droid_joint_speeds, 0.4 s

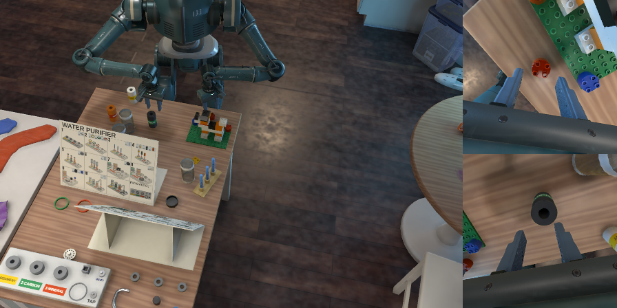R joints 65 41 -77 120 -108 96 91, 370 -134 111, 0 0 -100, -28 -96 0, 42. L joints 52 38 -78 127 53 -100 -68, 330 125 59, 10 7 -99, 50 -87 -1, 48. Torso joints 376. Base. Camera 1680 146 1567, -58 4 -81, 1 100 4

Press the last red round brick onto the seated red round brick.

[0.00, 0.00, 0.00, 0.00, 0.00, 0.00, 0.00, 0.61, -0.04, -0.01, -0.05, -0.08, -0.09, 0.08, -0.04, 0.56, 0.000, 0.000, 0.000, 0.000]
